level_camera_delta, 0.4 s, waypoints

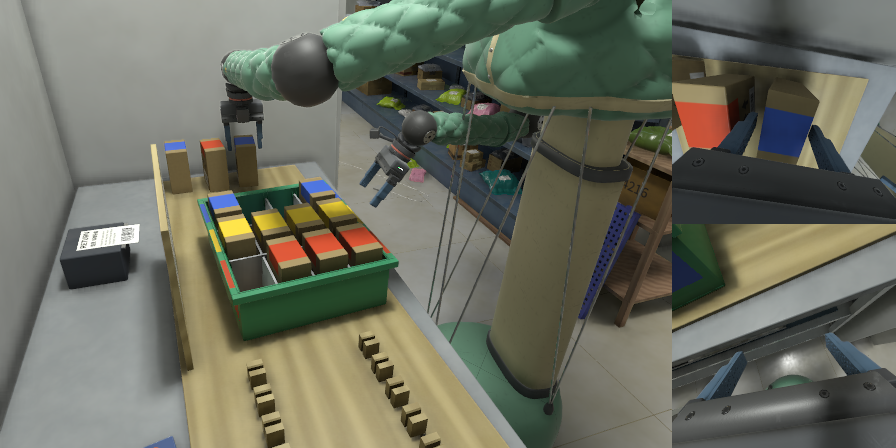R 100 560 1145, -56 82 -10, -17 0 98, 110. L -247 480 1266, 0 100 0, 97 0 25, 72. Base. Camera 597, 1 50 87, 100 -2 0

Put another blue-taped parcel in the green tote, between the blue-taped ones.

R500500500500500500500 L499500500500500500472
